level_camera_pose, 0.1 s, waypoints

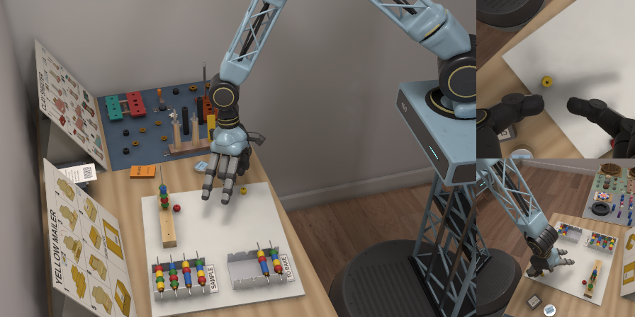R -2 1158 1323, 12 98 -15, -46 -8 -88, 28, tips 0 -27 158, 30 122 159, 0 25 160, -30 124 157. Camera 1228, 0 63 77, 100 0 0
R499790581512598485454492412028t500500500i500500500m500500500r500500500

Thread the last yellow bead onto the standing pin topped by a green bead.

R504797581511599490455496411029i500503497r500500501
